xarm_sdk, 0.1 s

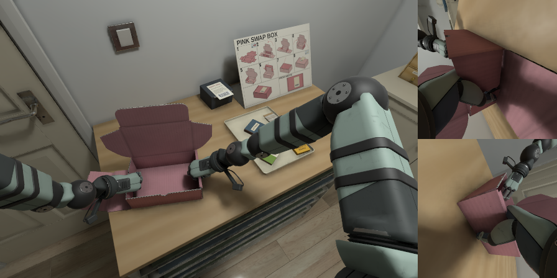R 491 -74 19, 30 8 -95, 8 99 11, 6, tips 12 26 105, 18 44 106, 4 45 104, -10 46 103. L 529 139 21, 68 2 -74, 8 99 11, 0, tips 8 -28 105, 18 -38 104, 3 -39 104, -10 -39 101. Base. Head -14 49. Camera 126 -20 636, 64 -16 -75, -25 -97 0
right.set_servo_cartesian([491.5, -74.1, 19.0, 173.6, 17.2, 173.3])
right.set_gripper_position(60)
right.move_thumb(12.2, 26.4, 105.0)
right.move_index(17.8, 44.5, 106.1)
right.move_middle(3.9, 45.0, 103.9)
right.move_ring(-10.4, 45.8, 102.6)
left.set_servo_cartesian([528.6, 138.9, 20.7, 171.9, 41.9, 169.7])
left.set_gripper_position(0)
left.move_thumb(7.5, -27.9, 104.7)
left.move_index(17.7, -37.5, 103.8)
left.move_middle(3.5, -38.9, 104.3)
left.move_ring(-10.0, -39.0, 101.5)
base.move(0.0, 0.0, 0.0)
head.move(-14.3, 48.7)

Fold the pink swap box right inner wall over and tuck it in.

right.set_servo_cartesian([491.9, -76.2, 20.3, 174.1, 16.5, 173.1])
right.set_gripper_position(50)
right.move_thumb(12.2, 25.7, 104.9)
right.move_index(18.9, 44.9, 106.0)
right.move_middle(4.0, 45.1, 103.4)
right.move_ring(-10.3, 46.4, 102.2)
left.set_servo_cartesian([527.5, 141.4, 8.1, 171.5, 41.6, 169.2])
left.move_thumb(14.9, -49.3, 96.8)
left.move_index(16.8, -32.1, 101.4)
left.move_middle(3.8, -37.2, 103.3)
left.move_ring(-10.1, -37.8, 101.3)
head.move(-14.2, 48.7)
